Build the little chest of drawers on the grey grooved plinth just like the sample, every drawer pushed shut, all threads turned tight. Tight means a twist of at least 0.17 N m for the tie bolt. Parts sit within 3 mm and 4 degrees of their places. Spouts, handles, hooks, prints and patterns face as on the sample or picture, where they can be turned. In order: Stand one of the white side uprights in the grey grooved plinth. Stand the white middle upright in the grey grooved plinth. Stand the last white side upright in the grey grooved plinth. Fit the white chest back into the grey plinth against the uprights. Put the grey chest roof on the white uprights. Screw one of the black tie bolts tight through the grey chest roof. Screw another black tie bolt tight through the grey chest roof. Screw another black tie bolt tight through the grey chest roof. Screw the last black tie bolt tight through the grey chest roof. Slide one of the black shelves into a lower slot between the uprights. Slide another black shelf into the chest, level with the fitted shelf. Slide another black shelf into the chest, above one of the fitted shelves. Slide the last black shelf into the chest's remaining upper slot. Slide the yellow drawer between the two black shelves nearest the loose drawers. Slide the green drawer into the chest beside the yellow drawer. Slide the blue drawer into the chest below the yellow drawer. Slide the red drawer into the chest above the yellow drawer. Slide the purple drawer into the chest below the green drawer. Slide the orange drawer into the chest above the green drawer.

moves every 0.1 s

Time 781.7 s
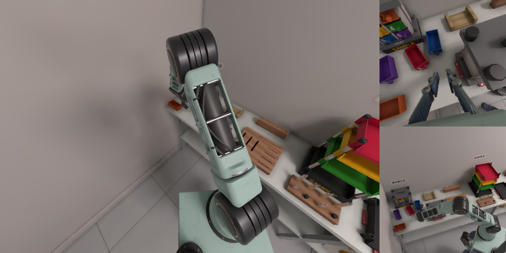C552 R514649406541586531565496424024e500528321

R536496537507502497500
R535497530506501497500
R527499519505501498500
R517499511
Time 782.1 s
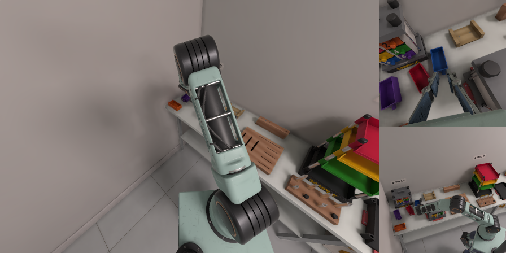C552 R527649418544582536563500423024e502532327

R508500505
hold
hold
hold
